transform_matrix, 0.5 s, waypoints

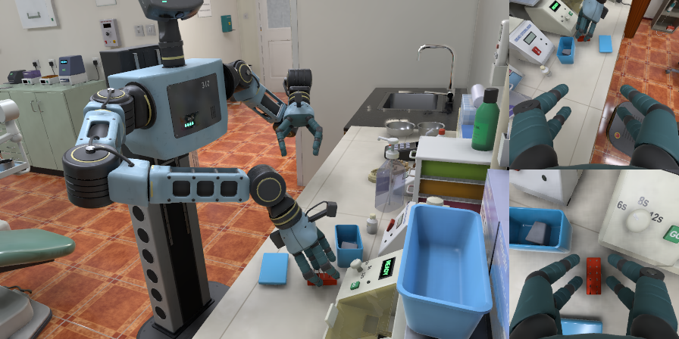R 587 -181 34, 41 25 -87, 52 -85 0, 37, tips 19 -27 131, 19 26 131, -19 26 131, -19 -25 131. L 385 93 171, 32 -63 -71, -89 -45 0, 70, tips 19 43 131, 19 -43 131, -19 -43 131, -19 43 131. Camera 865 -760 527, -55 74 -39, 82 57 -8
right matrix: 0.746 0.523 0.413 0.587 0.457 -0.853 0.254 -0.181 0.485 0.000 -0.874 0.034; gripper: 0.037; thumb: 0.019 -0.027 0.131; index: 0.019 0.026 0.131; middle: -0.019 0.026 0.131; ring: -0.019 -0.025 0.131
left matrix: 0.319 -0.892 0.320 0.385 -0.630 -0.452 -0.632 0.093 0.708 0.000 -0.706 0.171; gripper: 0.070; thumb: 0.019 0.043 0.131; index: 0.019 -0.043 0.131; middle: -0.019 -0.043 0.131; ring: -0.019 0.043 0.131

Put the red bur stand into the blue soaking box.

right matrix: 0.749 0.516 0.416 0.589 0.450 -0.857 0.251 -0.179 0.486 -0.001 -0.874 0.025; gripper: 0.038; thumb: 0.019 -0.027 0.130; index: 0.019 0.027 0.131; middle: -0.019 0.028 0.131; ring: -0.019 -0.027 0.131
left matrix: 0.319 -0.892 0.319 0.385 -0.630 -0.451 -0.632 0.093 0.708 0.000 -0.706 0.171; gripper: 0.071; thumb: 0.019 0.044 0.130; middle: -0.019 -0.044 0.131; ring: -0.019 0.044 0.131
